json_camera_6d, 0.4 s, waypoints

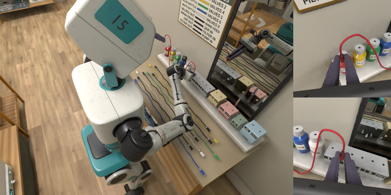R 307 -158 1147, 62 -5 78, 65 59 -48, 13. L 129 -452 1332, 81 25 53, 17 77 -62, 13. Base. Camera 942, -1 -63 -78
{"right": {"position": [0.307, -0.158, 1.147], "rotation": [0.433, -0.809, -0.396, 0.651, 0.585, -0.484], "gripper": 0.013}, "left": {"position": [0.129, -0.452, 1.332], "rotation": [0.561, -0.591, -0.579, 0.174, 0.769, -0.616], "gripper": 0.013}, "base": [0.000, 0.000, 0.000]}

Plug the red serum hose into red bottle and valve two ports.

{"right": {"position": [0.342, -0.178, 1.165], "rotation": [0.428, -0.804, -0.413, 0.649, 0.591, -0.479], "gripper": 0.000}, "left": {"position": [0.168, -0.455, 1.337], "rotation": [0.550, -0.599, -0.581, 0.181, 0.765, -0.618], "gripper": 0.000}, "base": [0.000, 0.000, 0.000]}
